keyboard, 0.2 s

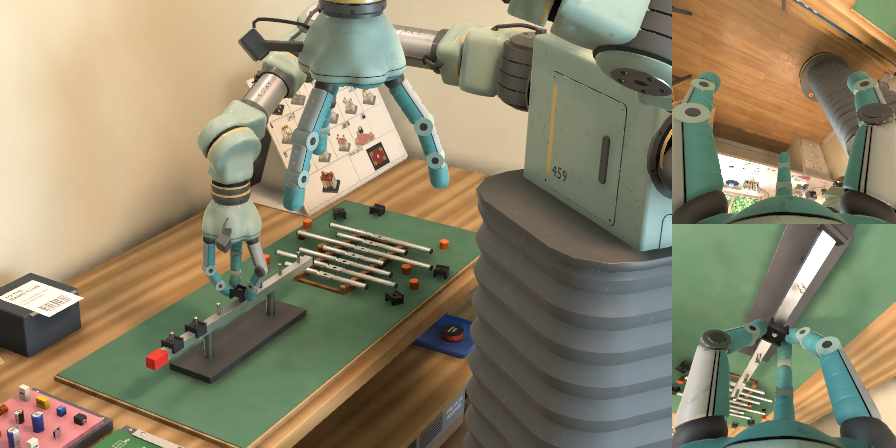R -153 798 1577, 0 100 0, -84 0 54, 16, tips 0 -30 148, 7 5 147, -7 5 147. L 17 371 975, 0 100 0, -38 0 92, 142, tips 0 82 147, 71 -41 147, -71 -41 147. Base. Camera 906, 0 40 92, 100 -1 0

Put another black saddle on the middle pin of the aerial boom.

R> f4 w1 x15
